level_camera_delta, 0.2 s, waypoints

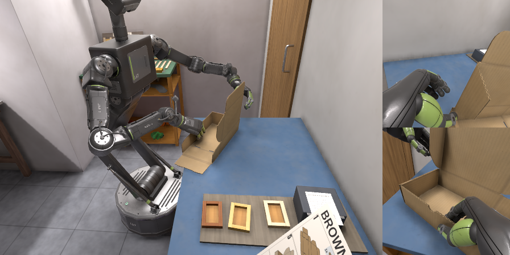R -10 656 983, 14 86 49, 98 -4 -20, 0, tips 23 47 122, 20 59 125, 5 55 124, -12 49 120, -28 54 109. L 215 563 1069, -32 61 -73, -92 0 40, 40, tips 15 -19 124, 21 -75 125, 4 -75 125, -13 -76 122, -27 -78 109. Base. Camera 694, -3 54 84, 100 6 0

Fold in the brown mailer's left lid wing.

R496514502499500504500t500502500i500499500m500499500r501499500l500500500 L475503511505505498491t500496500i500504500m500505500r500506500l500504500 B500500500
